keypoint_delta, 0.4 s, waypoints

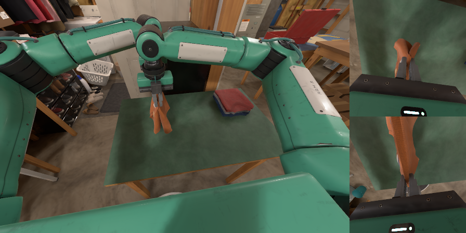R -65 313 343, -1 100 -1, 98 1 18, 8. L -89 313 494, 0 100 0, 98 0 17, 7. Base. Head -9 49. Camera 553, 0 75 66, 100 0 0

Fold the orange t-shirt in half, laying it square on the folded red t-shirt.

R516465502506501496495501502 L493465496494500502505500497 E500500
